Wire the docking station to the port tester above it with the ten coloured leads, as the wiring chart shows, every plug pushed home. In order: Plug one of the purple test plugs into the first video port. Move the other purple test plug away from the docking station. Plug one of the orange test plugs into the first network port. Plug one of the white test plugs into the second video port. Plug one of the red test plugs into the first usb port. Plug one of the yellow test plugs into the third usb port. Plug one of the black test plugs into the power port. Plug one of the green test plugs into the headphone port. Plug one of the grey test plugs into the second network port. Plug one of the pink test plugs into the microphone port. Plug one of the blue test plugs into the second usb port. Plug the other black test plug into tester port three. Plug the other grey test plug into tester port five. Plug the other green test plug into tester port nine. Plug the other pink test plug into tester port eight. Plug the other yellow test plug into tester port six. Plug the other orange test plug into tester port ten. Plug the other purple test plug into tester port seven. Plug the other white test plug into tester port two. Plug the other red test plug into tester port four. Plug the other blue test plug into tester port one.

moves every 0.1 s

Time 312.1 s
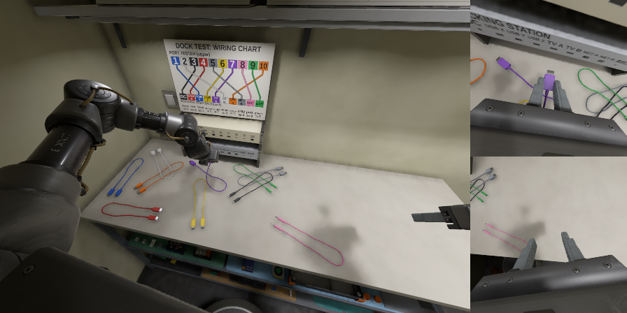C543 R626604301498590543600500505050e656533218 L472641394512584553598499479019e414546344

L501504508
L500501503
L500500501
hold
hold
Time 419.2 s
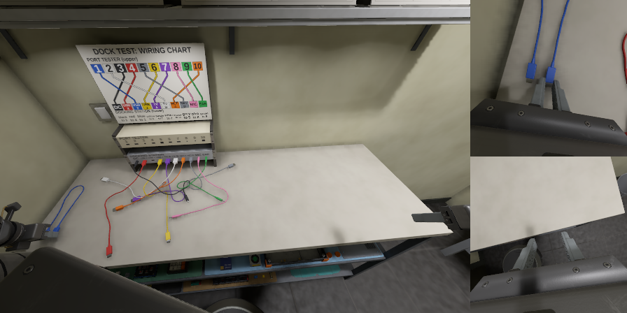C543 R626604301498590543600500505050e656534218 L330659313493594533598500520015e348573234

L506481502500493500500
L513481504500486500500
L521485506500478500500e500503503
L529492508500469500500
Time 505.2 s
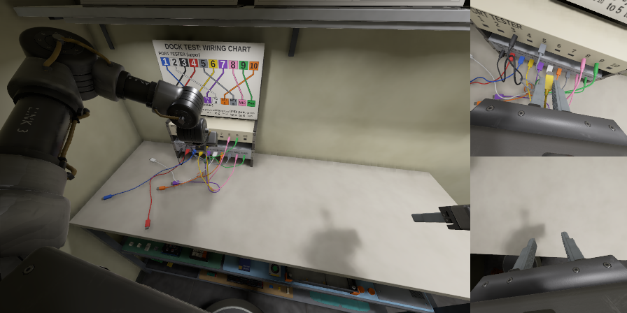C543 R626604301498590543600500505050e656533218 L472610387506575566600501490015e418523340

L504511527510511498500
L504512525505506498500
L504509520
L503506515
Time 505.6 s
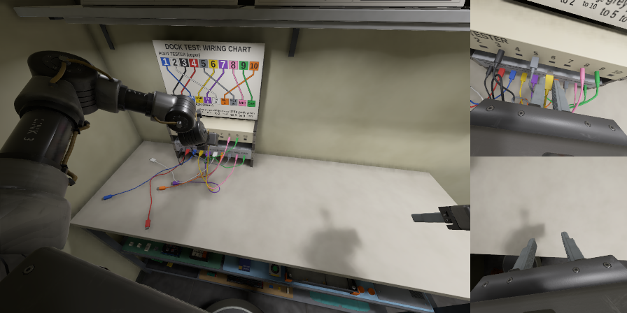C543 R626604301498590543600500505050e656533218 L473614397512570570598501482015e412532341

L501504508
L500501504
L499500501
hold
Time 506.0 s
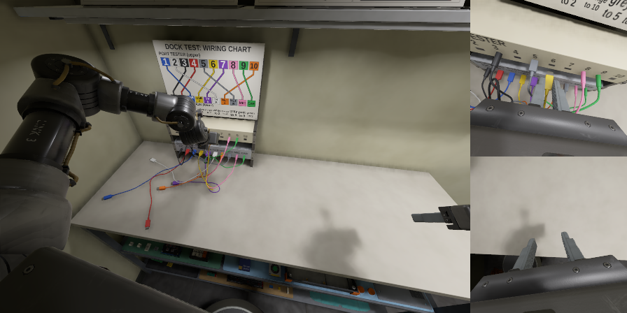C543 R626604301498590543600500505050e656533218 L474615399512570570598500482015e412533341

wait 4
L499500499
hold
hold
hold
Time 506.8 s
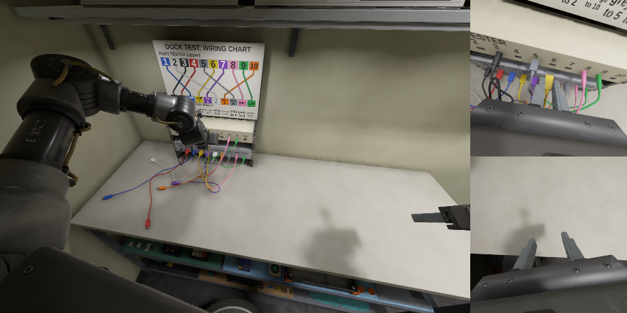C543 R626604301498590543600500505050e656533218 L473615399512570570598500483015e412533341

L501500502
L501500505
L502500509501500500500
L502499511
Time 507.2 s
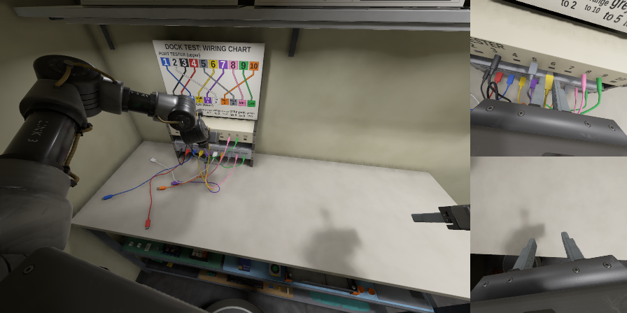C543 R626604301498590543600500505050e656533218 L474615401512569571598501483015e412534342

L503500511
L502500510501500500500
L502500509
L501500510501500499500
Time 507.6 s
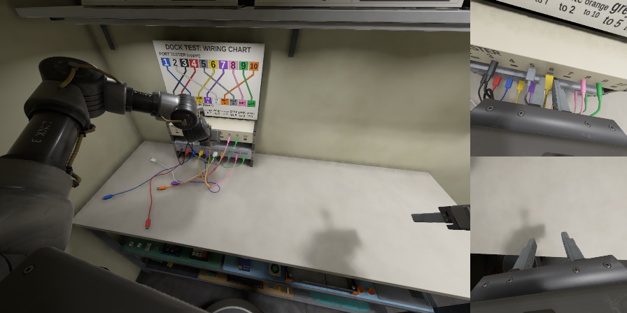C543 R626604302498590544600500505050e656533219 L475615405512570571598501482015e413535343

L501500511502500499500
L501500511
hold
hold
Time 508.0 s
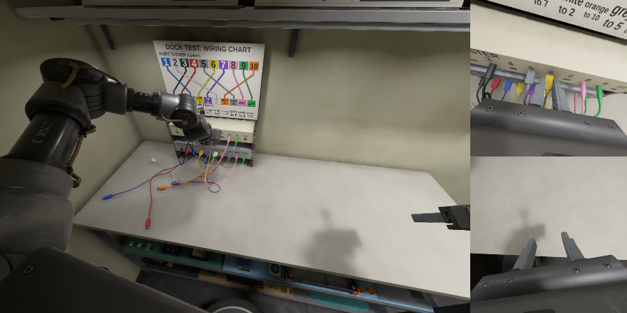C543 R626604302498590544600500505050e656533219 L475615406513569571598500482015e413535343

hold
hold
L500500504
L500500502500499500500
L500499500
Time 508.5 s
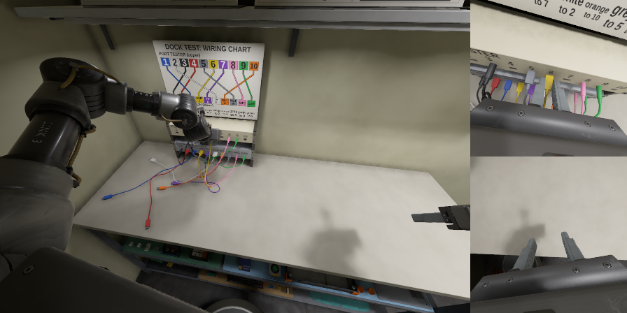C543 R626604301498590543600500505050e656533218 L475615405512569571598500483015e413535342

L500499499
L500499498500500500500
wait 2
L500500499500500500510
L500500500501500500509
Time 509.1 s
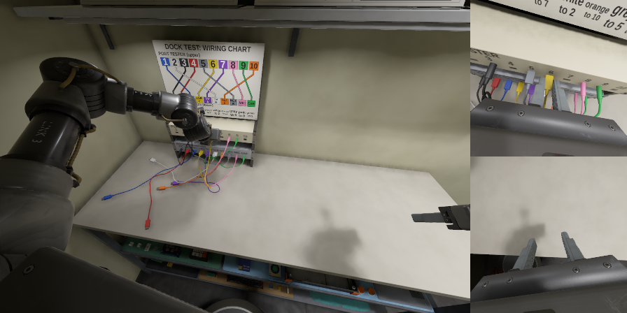C543 R626604301498590543600500505050e656533218 L475615405512569571599500483015e414535342

hold
L500499500
L500498498
L500495495
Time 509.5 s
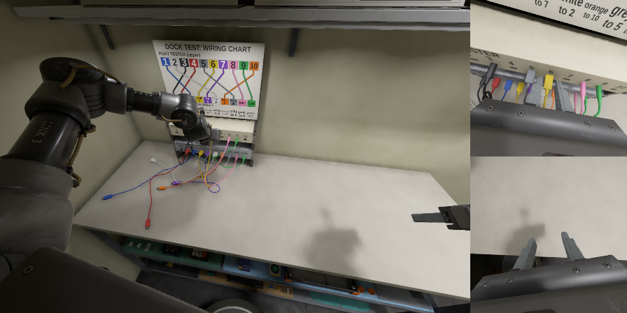C543 R626604301498590543600500505050e656533218 L475615405512569572599501483024e414535342

L498490489e498489497
L497485484
L496481477
L494479471
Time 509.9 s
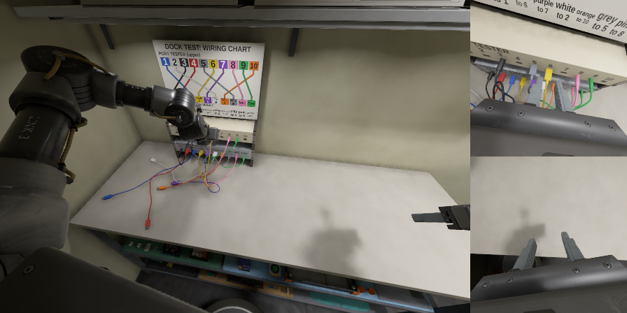C543 R626604301498590543600500505050e656533218 L474608397512569572598500483024e412529340

L490479468498496500500
L485483469497491500505
L478490474496482501500e521475498
L471496479494474501517e529477500
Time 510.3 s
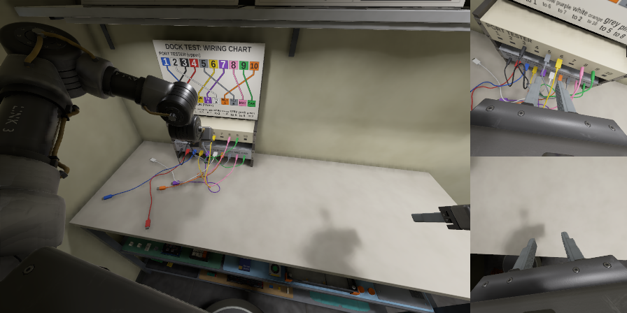C543 R626604301498590543600500505050e656533219 L466602385500572570600500500036e413521338

L466501483493468500500e533476499
L460504484492463499509e531474496
L457503485492461498500e524477494
L457501486492461497500e514482494
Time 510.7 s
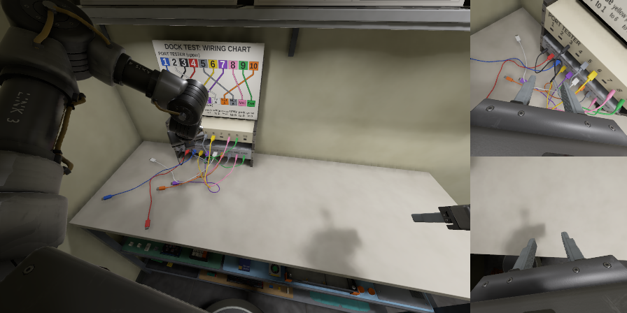C543 R625604301498590543600500505050e655533218 L450603379470579553587500549050e424511337

L458501487493461495500e501491496
L459501489493461494500e491500498
L459503490494461494500e489500497
L460505491495461493500e487500497
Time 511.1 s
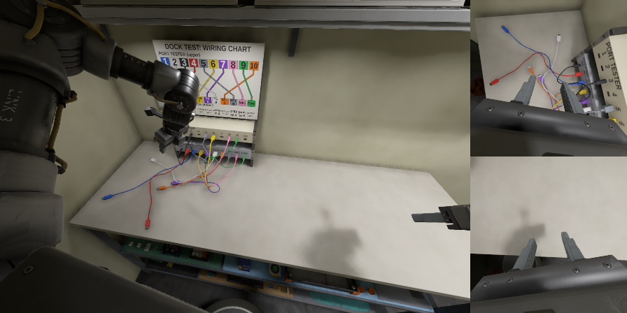C543 R626604301498590543600500505050e656533218 L433604374455586524548500588050e422509335

L461510490497462493500e479507499
L462517488498463492500e472516501
L466525488499467493500
L471531490499473494500
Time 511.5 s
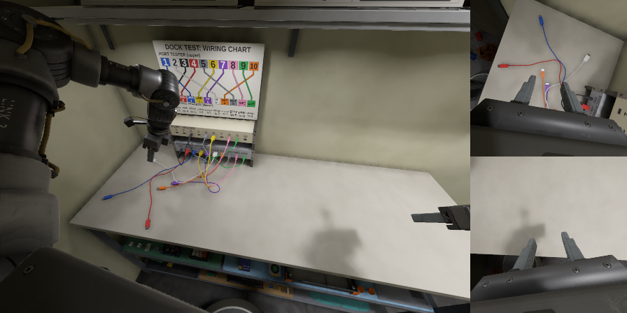C543 R626604301498590544600500505050e656533218 L418612370459591500499500600050e411515335

L480536493500481496500
L489538496500488498500
L496538498500495499500
L500538499
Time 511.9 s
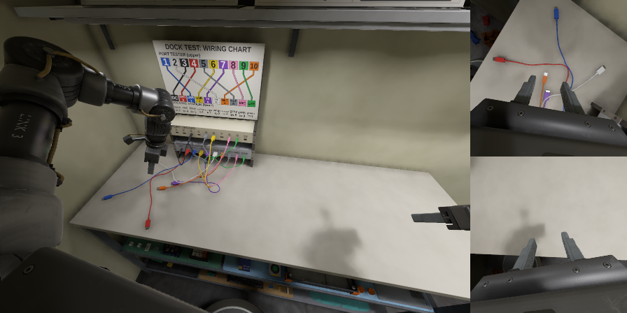C543 R626604301498590543600500505050e656533218 L414628368462592493484501599050e406526338

L500537500
L500538500e501530507
L500536500e500531506
L500533500e498530504
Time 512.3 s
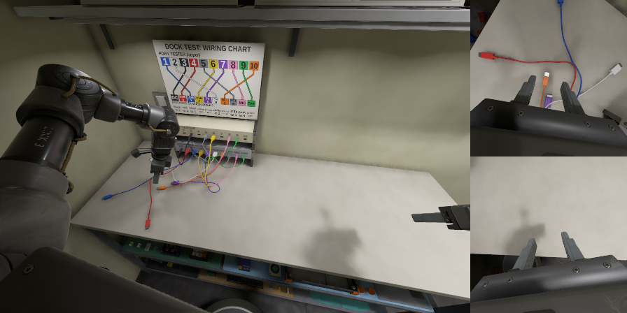C543 R626604301498590543600500505050e656533218 L414644368462592493484501599050e407538341

L500526500501500500500e497523502
L500518500
L501510500
L500504500
